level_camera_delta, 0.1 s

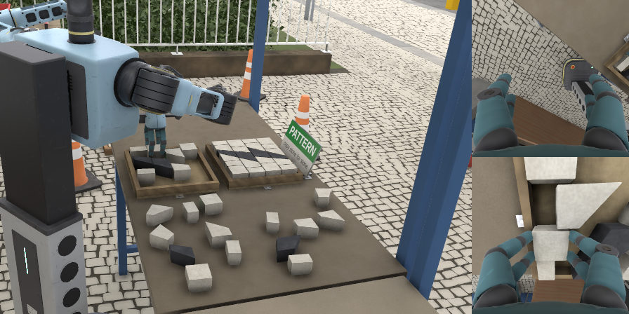R -219 756 1594, 0 100 0, 31 0 -95, 48, tips 19 -31 131, 19 33 131, -19 33 131, -19 -31 131. L -500 557 1769, 0 100 0, 80 0 -60, 112, tips 19 66 131, 19 -66 131, -19 -66 131, -19 66 131. Base. Camera 1646, 3 44 90, 100 -7 0

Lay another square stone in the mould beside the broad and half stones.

R500500500499499499485t500507499i500487498m500487498r500512498 L500500500 B500500500
